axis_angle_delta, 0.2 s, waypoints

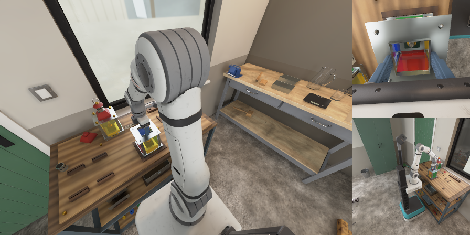R 457 16 187, 1 -1 -100, -100 -5 0, 69. Base. Camera -8 105 707, 60 -39 -70, -55 -83 0

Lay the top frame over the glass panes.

position: 0.0 0.0 0.0; rotation: 0.80 0.16 0.58 0.3; gripper: 8.2
base: 0.0 0.0 0.0
